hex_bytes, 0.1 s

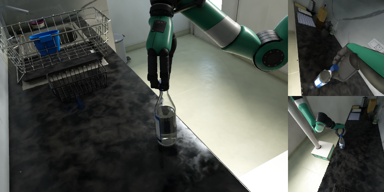R 18 359 569, -3 100 -9, -34 -9 -94, 25, tips 22 33 153, 34 78 155, 9 79 154. Camera 602, -6 58 81, 99 10 0

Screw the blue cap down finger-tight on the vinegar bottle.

800800800800800800F1781A8A07AD7F37B07E47F37B67E1
